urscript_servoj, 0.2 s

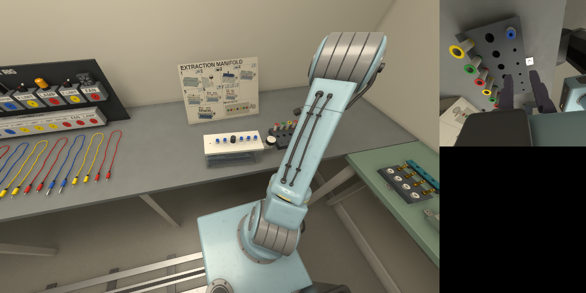R joints 34 30 -19 101 -4 60 19, 396 -369 106, 0 1 -100, -100 7 0, 26. Torso joints 487. Base. Head -15 52. Camera 13 165 608, 60 -16 -79, -26 -97 0
servoj([0.5943, 0.5174, -0.3319, 1.7705, -0.0679, 1.0451, 0.3365])
rq_move(163)
set_torso([0.487])
set_base([0.000, 0.000, 0.0000])
set_head([-0.2621, 0.9058])

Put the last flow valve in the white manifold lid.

servoj([0.6715, 0.6126, -0.3183, 1.6753, -0.0446, 1.0467, 0.2667])
set_base([0.000, 0.000, -0.0002])
